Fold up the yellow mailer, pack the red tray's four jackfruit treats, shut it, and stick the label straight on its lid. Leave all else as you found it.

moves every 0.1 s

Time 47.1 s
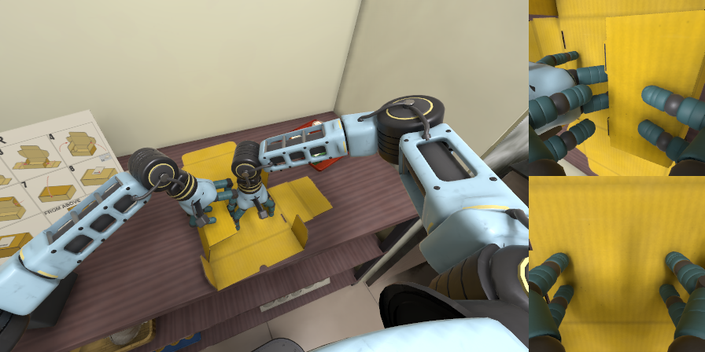C547 R494640338500600500410500457091t518447632i519554631m481554631r481445631e564556327 L477621329542589520420546462039t519528612i519472612m481472612r481528612e411584257

L495493498501500497500
Ri500499500m500501500 L489486496503500494500t500502501
L483481493504500491500t500501501
Rt500498500 L478480490504500491500
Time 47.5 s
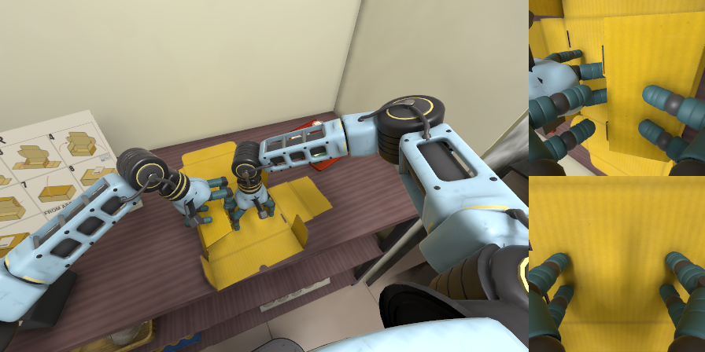C547 R494640338500600500410500457091t518447631i519554631m481554631r481445631e564556327 L474617328546586522422551463040t519528613i519472612m481472612r481528613e407584254

Ri500500501 L473485488
L470492486t500499500
Rm500502500 L467498485500500500500t500499499
Rt500498500 L466500485499500502500
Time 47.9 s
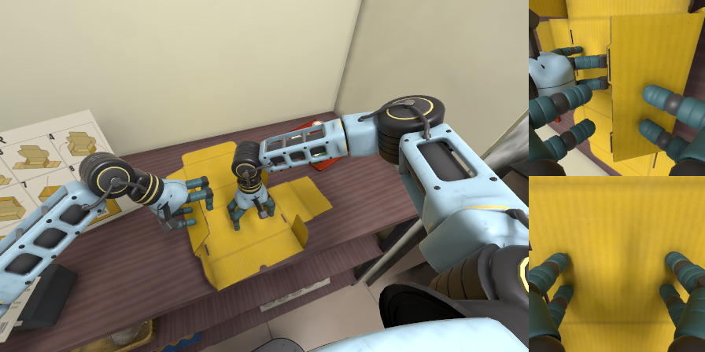C547 R494640338500600500410500457091t518447631i519554631m481554631r481445631e565556327 L465613324550583524425556465040t519528613i519472612m481472612r481529613e401585246

Ri500501500 L466501485
Rt500497500m500502500 L467501485498500502500
L469501486498500502500
R503510500t500496499i500502500m500503500r500499500 L471500487498500503500
